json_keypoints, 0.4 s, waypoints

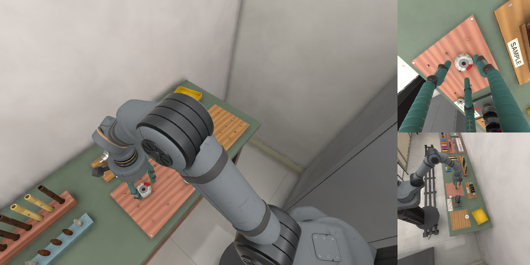R 572 145 44, -1 -1 -100, 99 17 -1, 67. Base. Camera 252 240 726, 37 -47 -80, -77 -64 2
{"arm": {"points": [572.6, 145.4, 164.3, 528.8, 137.1, 44.8, 614.3, 151.9, 43.9]}, "base": [0.0, 0.0, 0.000]}

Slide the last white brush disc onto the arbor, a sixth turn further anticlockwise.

{"arm": {"points": [571.6, 143.9, 140.0, 529.0, 136.6, 20.0, 614.5, 151.4, 20.0]}, "base": [0.0, -0.1, 0.000]}
